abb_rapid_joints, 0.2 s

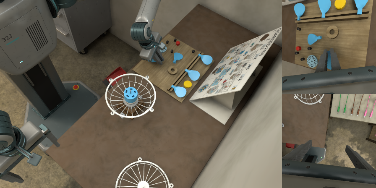R joints 104 52 -81 116 -73 104 -113, 508 -268 237, 0 0 -100, 0 -100 0, 128. L joints 93 67 -107 134 60 -94 -100, 487 424 33, 23 37 -90, 24 -92 -31, 12. Torso joints 638. Base. Camera 841 -210 952, -29 40 -87, 78 63 3
T_ROB_R: MoveAbsJ [104.0,51.8,-81.0,116.5,-73.0,103.8,-112.6], vmax, fine, tool0;
T_ROB_R: g_MoveTo 128.0;
T_ROB_L: MoveAbsJ [93.2,66.9,-106.5,133.8,60.3,-94.4,-99.8], vmax, fine, tool0;
T_ROB_L: g_MoveTo 11.5;
Set_torso [638.1];
Set_base [0.0,0.0,0.0];

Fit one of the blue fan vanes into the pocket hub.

T_ROB_L: MoveAbsJ [93.6,67.0,-106.3,133.8,60.8,-94.7,-100.0], vmax, fine, tool0;
T_ROB_L: g_MoveTo 8.5;
Set_base [0.1,0.0,0.0];
